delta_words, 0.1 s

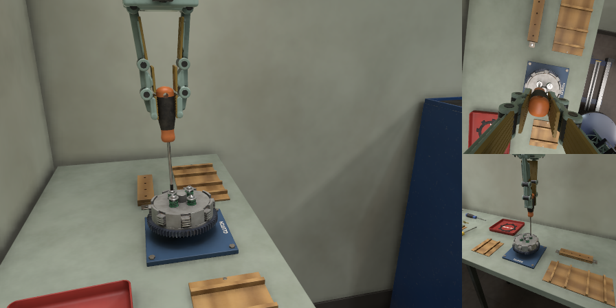R -119 127 660, 0 100 0, 96 0 28, 31. Base. Camera 395, 0 32 95, 100 0 0

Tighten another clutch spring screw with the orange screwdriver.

R right 1 down 3 cw 20 close 9 B500500500
